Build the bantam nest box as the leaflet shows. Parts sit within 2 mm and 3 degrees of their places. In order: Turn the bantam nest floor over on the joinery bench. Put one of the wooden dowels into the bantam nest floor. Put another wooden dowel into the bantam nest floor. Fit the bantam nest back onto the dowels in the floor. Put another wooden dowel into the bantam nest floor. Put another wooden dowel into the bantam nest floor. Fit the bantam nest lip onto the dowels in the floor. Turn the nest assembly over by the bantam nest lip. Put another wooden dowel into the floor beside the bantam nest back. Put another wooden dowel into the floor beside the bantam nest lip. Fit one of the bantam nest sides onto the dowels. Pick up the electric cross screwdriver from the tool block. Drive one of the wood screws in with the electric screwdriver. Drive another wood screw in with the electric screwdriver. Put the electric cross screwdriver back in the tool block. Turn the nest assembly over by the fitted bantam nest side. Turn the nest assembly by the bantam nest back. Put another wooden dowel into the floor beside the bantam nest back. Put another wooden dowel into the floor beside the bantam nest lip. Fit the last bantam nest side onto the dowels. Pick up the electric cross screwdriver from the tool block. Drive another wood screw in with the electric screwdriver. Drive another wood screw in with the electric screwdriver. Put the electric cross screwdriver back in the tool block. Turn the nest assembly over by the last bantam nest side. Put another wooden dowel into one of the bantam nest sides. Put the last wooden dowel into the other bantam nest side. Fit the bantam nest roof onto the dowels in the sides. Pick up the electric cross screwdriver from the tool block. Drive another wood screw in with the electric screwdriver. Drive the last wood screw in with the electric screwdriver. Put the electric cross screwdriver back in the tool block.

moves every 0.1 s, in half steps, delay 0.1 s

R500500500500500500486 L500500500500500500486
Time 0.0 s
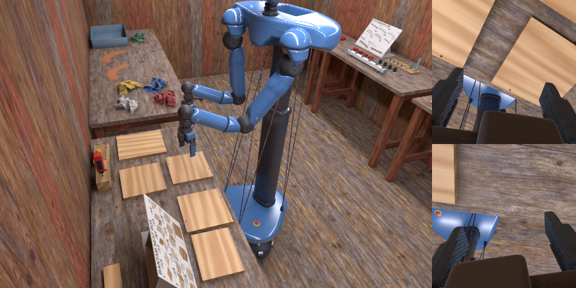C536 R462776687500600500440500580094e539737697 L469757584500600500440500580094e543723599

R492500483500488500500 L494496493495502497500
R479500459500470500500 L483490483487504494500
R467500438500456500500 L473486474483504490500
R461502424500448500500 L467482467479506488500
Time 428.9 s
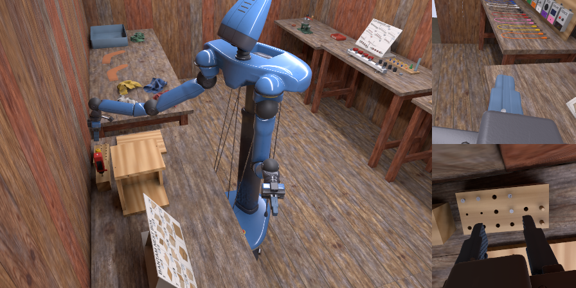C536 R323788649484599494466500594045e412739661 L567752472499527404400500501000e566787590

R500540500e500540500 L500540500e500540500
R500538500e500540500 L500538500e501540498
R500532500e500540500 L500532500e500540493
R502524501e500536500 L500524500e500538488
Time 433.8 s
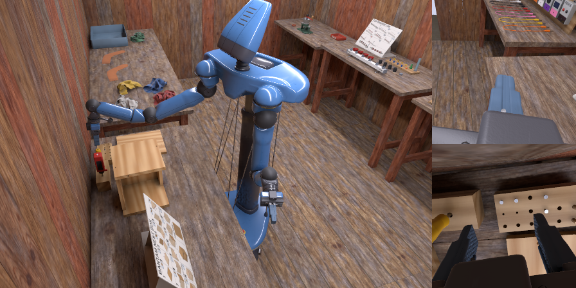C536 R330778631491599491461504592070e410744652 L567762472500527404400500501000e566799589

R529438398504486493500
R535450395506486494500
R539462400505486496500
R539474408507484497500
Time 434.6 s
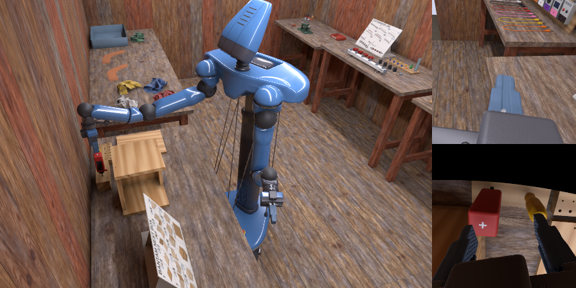C536 R345762589500600499443501582070e413724626 L567762472499527404400500501000e566799589

R509504482
R503502495500498500500
hold
hold
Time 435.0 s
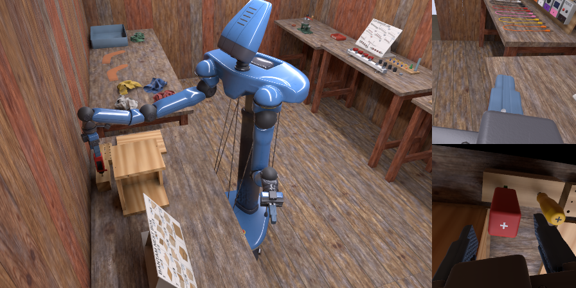C536 R347763586500600500441500581070e414724624 L567762472499527404400500501000e566799589

R502524504500502500500
R506548506500504500500
R504562505
R502564501
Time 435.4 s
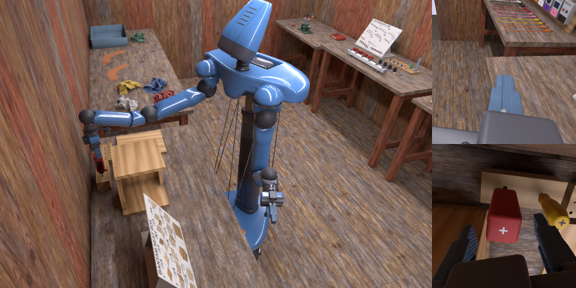C536 R348770586500600500442500582070e415731625 L567762472499527404400500501000e566799589

R502562501
R502556501
R500546500
R500534500
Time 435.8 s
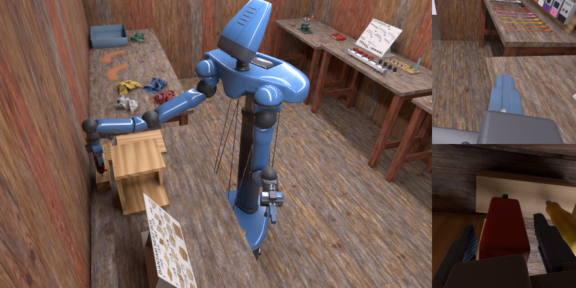C536 R348783587500600500442500582070e416736626 L567762472499527404400500501000e566799589

R500518500
hold
hold
R500498500500500500460
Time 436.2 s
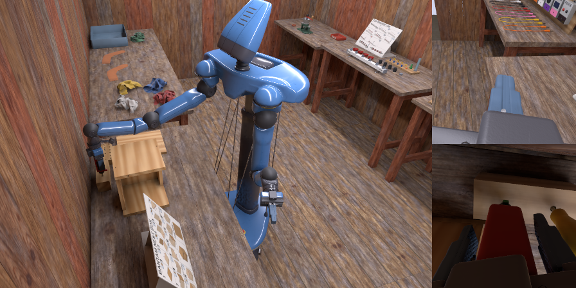C536 R348787587500600500442500582070e417737626 L567762472499527404400500501000e566799589

R500500500500500500460
R500500500500500500460
hold
hold
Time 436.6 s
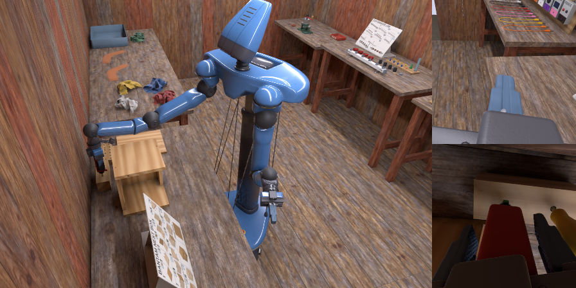C536 R348787586500600500442500582057e417737626 L567762472499527404400500501000e566799589

R502498501500500500460
R503498499500500500490
R503498499500500500490
R503498499500500500490
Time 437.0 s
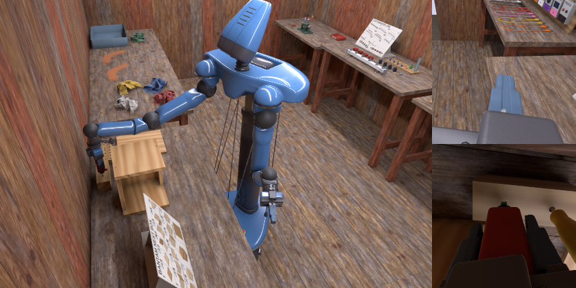C536 R348787587500600501442499582050e417737626 L567762472499527404400500501000e566799589

R502498501498500499490
hold
hold
R503498499
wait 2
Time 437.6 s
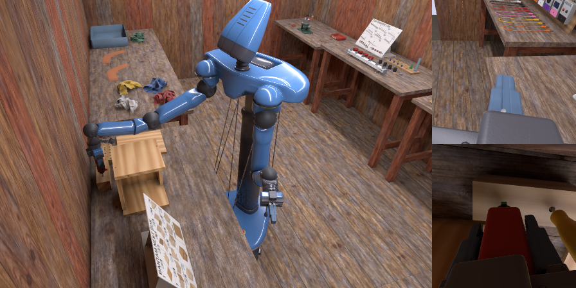C536 R348787587500600500442500582050e417737626 L567762472499527404400500501000e566799589

R503498499500482500500
R504498498500468500510
R504498498498478499500
R503498499498492499500
